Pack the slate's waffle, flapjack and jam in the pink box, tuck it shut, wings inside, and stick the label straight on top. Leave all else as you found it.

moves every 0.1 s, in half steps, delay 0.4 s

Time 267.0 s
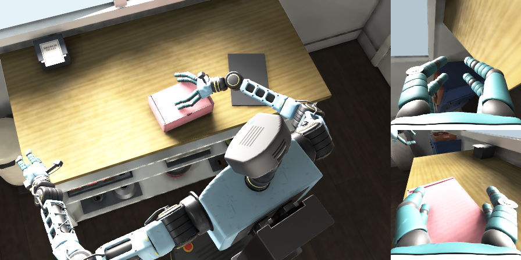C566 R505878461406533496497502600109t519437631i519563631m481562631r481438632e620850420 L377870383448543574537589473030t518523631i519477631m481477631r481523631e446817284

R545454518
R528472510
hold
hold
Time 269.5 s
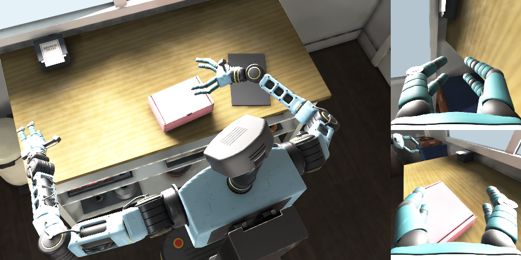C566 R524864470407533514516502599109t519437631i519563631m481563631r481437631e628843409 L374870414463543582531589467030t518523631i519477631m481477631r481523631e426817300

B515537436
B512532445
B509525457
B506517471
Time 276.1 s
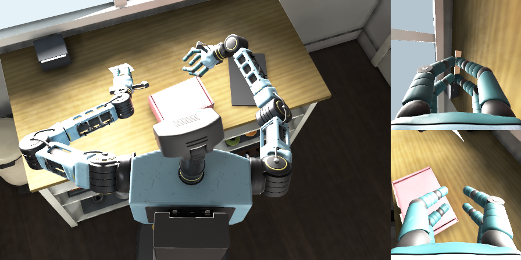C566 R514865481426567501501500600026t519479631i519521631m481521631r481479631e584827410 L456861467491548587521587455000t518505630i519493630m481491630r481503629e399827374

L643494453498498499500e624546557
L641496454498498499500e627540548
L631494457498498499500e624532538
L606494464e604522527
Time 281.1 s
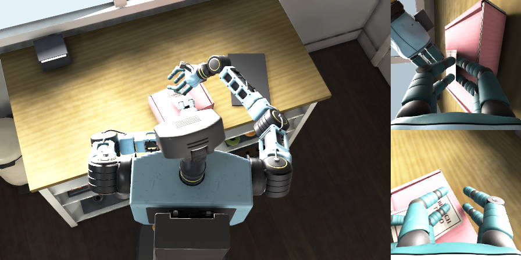C566 R500878468426567500500500600026t519479631i519521631m481521631r481481631e583836405 L513877445487550585525585454000t518507630i519491630m481490630r481506629e444852389

Lt500498500i500505499m500504499r500497499
Rr500494502 L499500498t500491498i500512496m500511496r500488496
Lt500486495i500518492m500518492r500480492
Rr500493502
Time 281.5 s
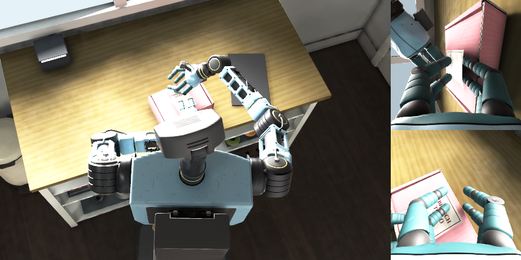C566 R500878468426567500500500600026t519479631i519521631m481521631r481480631e583836405 L513877445487550585525585454019t518519630i519484631m481484630r481517630e444852389

L501498496t500495499i500506498m500506498r500492498
L502496491t500500501i500500501m500501500r500497500
L503492489t500502501i500498502m500499501r500500501
L507492481t500503501i500496502m500498501r500502501
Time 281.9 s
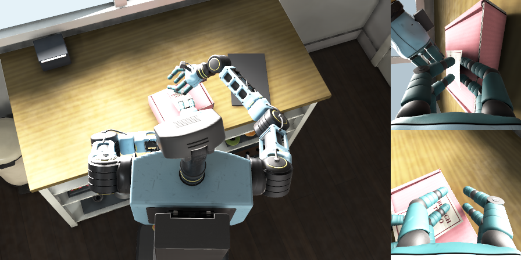C566 R500878468426567500500500600026t519479631i519521631m481521631r481480631e583836405 L513877445487550585525585454002t518512629i519494627m481493628r481510628e444852389

Rr500493502 L512492471t501503501i500495502m500497502r500503501
L516492462t501501501i500497502r500502501
Rr500498501 L519494459i500497502m500497502
Rr500502501 L519494459
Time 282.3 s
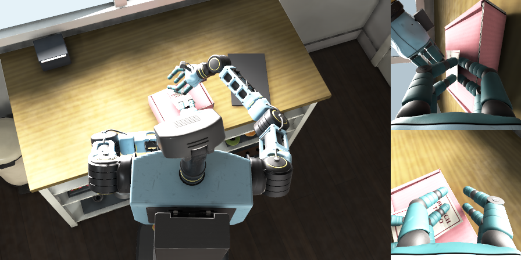C566 R500878468426567500500500600026t519479631i519521631m481521631r481480631e583836405 L513877445487550585525585454000t518511629i519496627m481494628r481508629e444852389

Rr500506501 L517494466m500498501
Rr500509500 L513494473
Rr500510500 Lt500503500i500493501m500493501r500504500
Rr500509499 Lr500506500
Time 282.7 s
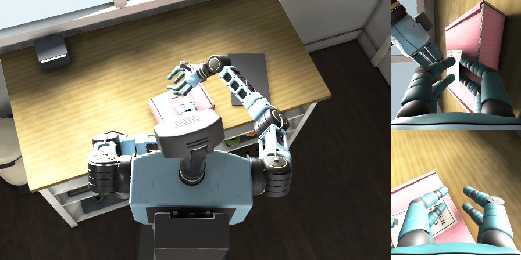C566 R500878468426567499500501600026t519479631i519521631m481521631r481470632e583836405 L514876441486550585525585454007t518514631i519491630m481491629r481512631e446853388

Rr500509499 Lr500506500
Rr500510498 Lr500504500
Rr500511498
hold
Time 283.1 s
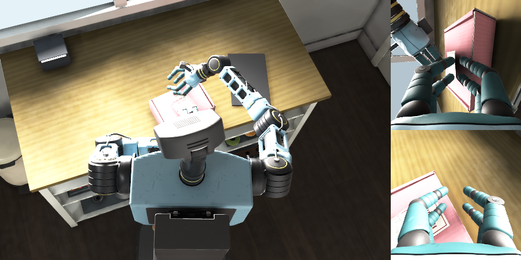C566 R499878468425567499500501600026t519479631i519521631m481521631r481473633e583836405 L517875436487550585525585454008t519514631i519489631m481489630r481512631e448854387

Rr500512497
Rr500513497 L499502502
Rr500514497
Rr500514497 L499502502r500499500
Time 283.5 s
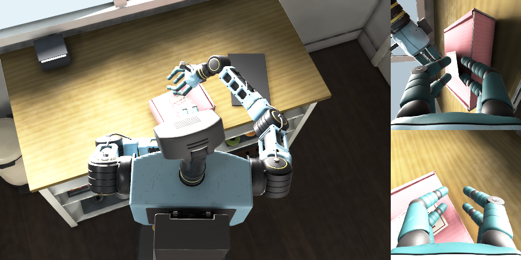C566 R499878468425567499500501600026t519479631i519521631m481521631r481474632e583836405 L517875436487550585525585454017t519517631i519484631m481484631r481518631e448854387

Rr500515497
Rr500515496 Lr500498500
Rr500516496
hold
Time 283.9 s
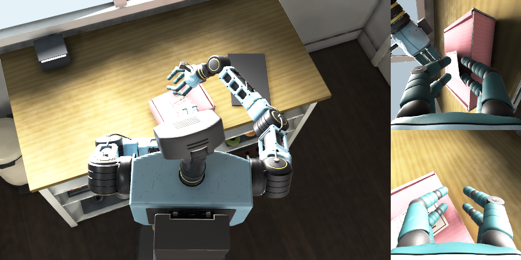C566 R499878468425567499500501600026t519479631i519521631m481521631r481475632e583836405 L517876436487550585525585454017t519517631i519484631m481483631r481519631e448854387

Rr500514496
hold
Rr500512497
hold
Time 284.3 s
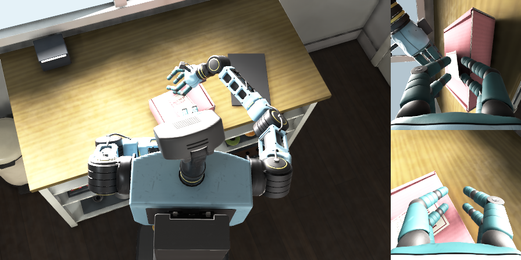C566 R499878468425567499500501600026t519479631i519521631m481521631r481478631e583836405 L516876436487550585525585454017t519517631i519484631m481483631r481517631e448854387

Rr500509498
Rr500507499
Rr500506499
Rr500505500
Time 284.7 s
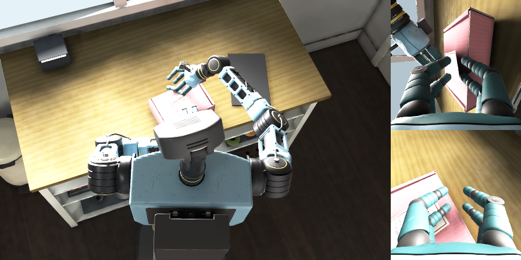C566 R499878468425566500500501600026t519479631i519521631m481521631r481482630e583836405 L516876436487550585525585454017t519517631i519484631m481483631r481516631e448854387

R505506503r500504500
R505500503r500503500
R509486502r500503500
R517468501r500503500
